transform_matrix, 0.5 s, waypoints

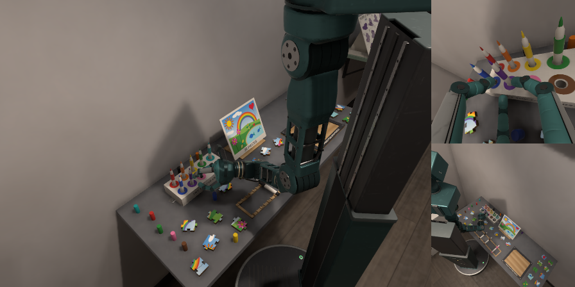R 397 -151 92, 88 -10 -46, -46 -41 -79, 35, tips 0 -25 152, 22 13 152, -22 13 153. Base. Camera 204 564 873, 12 -76 -64, -99 -11 -7
matrix: 0.108 -0.457 0.883 0.397 -0.904 -0.414 -0.104 -0.151 0.413 -0.787 -0.458 0.092; gripper: 0.035; thumb: 0.000 -0.025 0.152; index: 0.022 0.013 0.152; middle: -0.022 0.013 0.153
base: 0.000 0.000 0.000

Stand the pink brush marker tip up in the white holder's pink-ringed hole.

matrix: 0.107 -0.457 0.883 0.391 -0.904 -0.414 -0.104 -0.154 0.413 -0.787 -0.458 0.099; gripper: 0.030; thumb: 0.000 -0.023 0.152; index: 0.019 0.011 0.151; middle: -0.019 0.011 0.152
